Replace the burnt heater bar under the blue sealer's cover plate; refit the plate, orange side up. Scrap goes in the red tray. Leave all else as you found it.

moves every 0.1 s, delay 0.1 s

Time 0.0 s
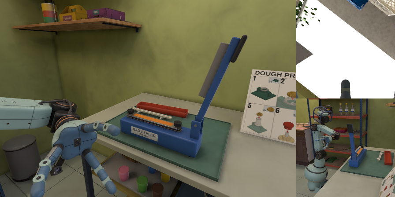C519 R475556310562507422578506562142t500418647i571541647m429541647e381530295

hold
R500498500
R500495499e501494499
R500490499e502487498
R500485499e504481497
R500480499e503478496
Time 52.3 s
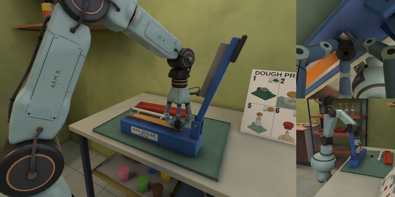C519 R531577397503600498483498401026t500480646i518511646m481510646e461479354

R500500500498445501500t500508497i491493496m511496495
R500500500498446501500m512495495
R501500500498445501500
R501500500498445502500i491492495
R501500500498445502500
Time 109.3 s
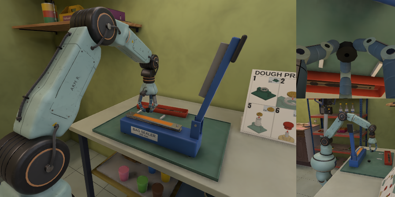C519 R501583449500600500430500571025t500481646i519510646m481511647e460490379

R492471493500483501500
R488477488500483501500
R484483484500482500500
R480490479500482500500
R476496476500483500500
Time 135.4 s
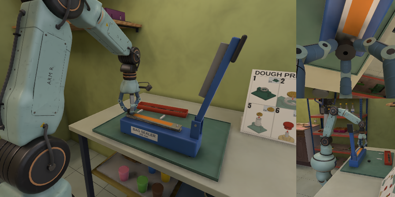C519 R479576427500600500426500432026t500478646i518510646m482511645e445476356

R500499500500553500500t500506498i491495496m507495497
R500500500500554500500t500508497i489495495m509494496
R500500500500554500500t500509496i488494494m510493495
R500499500500555500500i487494494
R500499500500554500500m510492495
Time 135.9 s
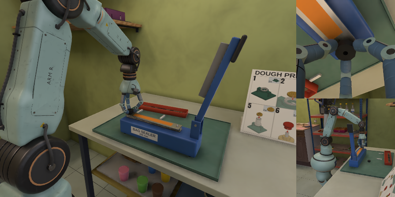C519 R479576427500600500403500526026t500479646i518510646m483510646e445475356

R500499500500554500500
R500499500500555500500
R500500500500555500500
R500499500500554501500
R500499500500554501500
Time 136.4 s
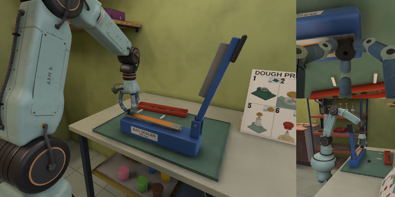C519 R479577427500600500473500596025t500479646i518510646m482510646e444475356

R500499500500556500500
R500499500500554500500
R500499500500555500500
R500499500500554500500
R500499500500555501500t500507498i490496496m508493496
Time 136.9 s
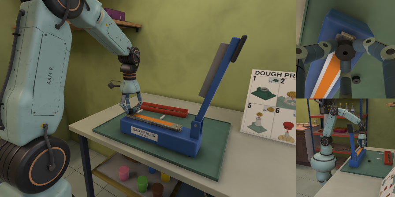C519 R479577427500600500569500573025t500479646i518510646m482510646e445475356

R500499500500555501500
R500499500500555500500t500506498i491498497m506494497
R499500500500554500500i490498496
R499500500500555500500t500507497i487498495m507491496
R500499500500549500500t500507497i485499494m507487495
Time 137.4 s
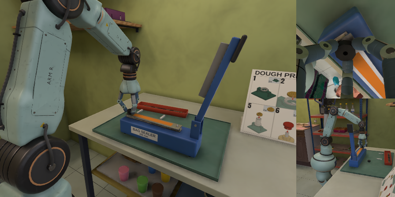C519 R479576427500600500598500479026t500479646i520507646m484514646e445475356

R500499500500536500500t500508496i483500493m506485494
R500500500500492500500i483502493m506484494
Rm505483494
Ri483502494
R499500499500501500500
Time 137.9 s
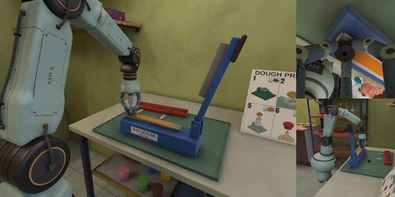C519 R480577427500600500591500459025t500479645i518509645m482512646e445476356

hold
Rt500506498i490498496m506490496
Rt500502499i496500499m502496499
Rt500499500i501501500m499500500
Rt500497500i502502500m497501500
Rt500496500i503503500m496501500
hold
